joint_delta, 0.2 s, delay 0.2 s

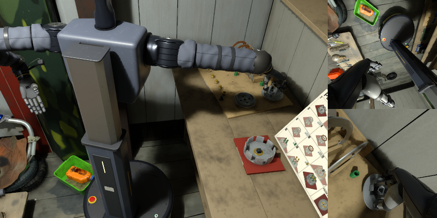R joints 64 77 -93 75 46 -59 76, 445 -685 849, -22 -13 -97, 50 -87 0, 67, tips 15 7 125, 24 89 126, 6 89 125, -10 40 60, -21 40 54. L joints 75 122 -126 118 106 -81 37, 12 376 912, -63 -77 -9, -1 -11 99, 96, tips 15 12 123, 21 -106 124, 4 -106 125, -13 -107 122, -28 -104 102. Torso joints 732. Base. Camera -802 -437 1798, 70 19 -69, 25 -97 -1

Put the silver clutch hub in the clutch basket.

R519520518524507471475485t502538493i498482499m500480497r500501497l500501498 B500500500
